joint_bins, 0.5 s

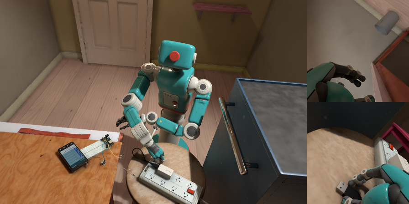R joints 86 3 -61 56 86 -72 -21, 430 81 668, -26 10 -96, 34 94 0, 17, tips 10 18 82, 16 40 83, 4 50 82, -6 26 43, -14 26 39. L joints 61 10 -80 105 -11 -32 -27, 373 -161 682, 92 -37 -15, 37 93 0, 20, tips 10 -16 82, 15 -46 83, 4 -46 83, -7 -26 44, -14 -26 40. Torso joints 90. Camera 953 245 1426, -71 -29 -64, -43 90 6

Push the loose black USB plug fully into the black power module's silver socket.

128 128 128 128 128 128 128 0 129 138 123 127 121 125 128 125 128 128 128 123 128 128 124 128 128 128 128 128 128 128 81 128 128 128 128 128 128 128 128 128 128 128 128 128 128 128 128
